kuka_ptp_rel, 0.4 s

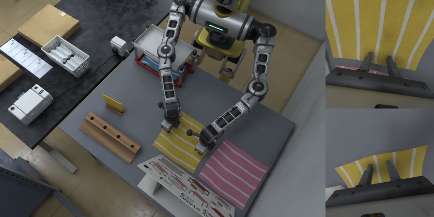R joints 80 -9 -88 28 -98 83 -44, 577 1 13, 0 0 -100, -99 16 0, 39. L joints 83 18 -96 43 91 -80 -74, 601 195 13, 0 0 -100, -99 16 0, 41. Torso joints 337. Base. Camera 1036 213 1236, -39 -22 -89, -48 88 -1

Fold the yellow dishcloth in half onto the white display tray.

R: PTP_REL {A1 -0.31, A2 -1.00, A3 -0.04, A4 -2.13, A5 0.02, A6 -0.37, A7 -1.10}
L: PTP_REL {A1 -0.51, A2 -0.32, A3 0.06, A4 -0.68, A5 -0.21, A6 0.49, A7 -0.58}
L: GRIP(39.7)
